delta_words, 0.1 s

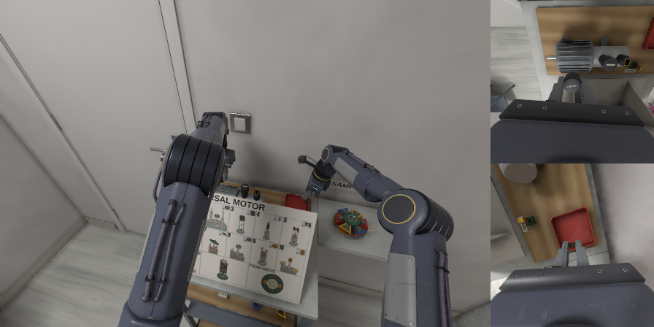R 244 639 566, -24 97 11, 44 1 90, 13. L -94 541 572, 0 100 0, 94 0 -34, 30. Base. Camera 747, 0 64 77, 100 0 0

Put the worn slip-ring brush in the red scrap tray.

R down 4 near 1 close 13 L right 0 close 30
